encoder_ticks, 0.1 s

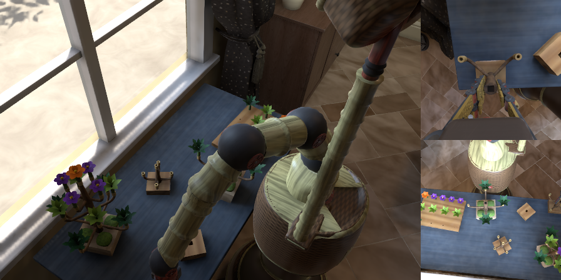R joints -68 33 30 88 0 28 65, 246 540 108, 0 0 -100, 6 -100 0, 28. Torso joints 252. Base. Camera -83 839 1390, 36 -56 -75, -82 -56 3
1271,2429,2387,3052,2047,2367,2788,28,252,0,0,2048

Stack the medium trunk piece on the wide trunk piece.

1273,2431,2386,3050,2049,2372,2785,0,252,0,0,2048
